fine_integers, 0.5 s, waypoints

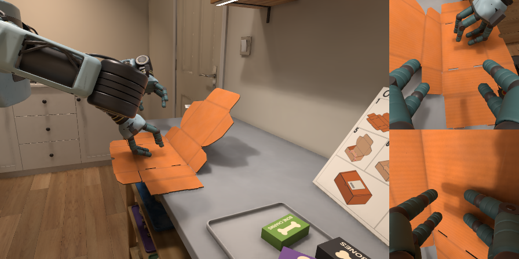R 456 -1 27, 62 -1 -79, -79 1 -62, 33, tips 18 -29 132, 19 20 130, -19 21 130, -19 -25 133. L 505 184 141, -4 -80 -60, -99 13 -11, 81, tips 19 45 132, 19 -53 132, -19 -44 132, -19 43 131. Base. Camera 261 -812 335, 38 88 -28, 92 -39 3
45585,-130,2685,-18285,18471,-6382,3318,1836,-2903,13238,1857,2035,12986,-1857,2070,12962,-1857,-2542,13272,50518,18359,14090,15158,-18315,8724,8143,1892,4492,13157,1857,-5271,13181,-1857,-4371,13154,-1857,4334,13140,0,0,0

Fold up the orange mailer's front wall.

41046,-1860,4957,-18273,18960,-6217,5648,1836,-3630,13104,1857,3590,13094,-1857,3610,13064,-1857,-3605,13113,48770,13593,12639,9025,-26737,7225,7544,1892,4547,13054,1857,-4683,13138,-1857,-4586,13131,-1857,4587,13131,0,-3,-2
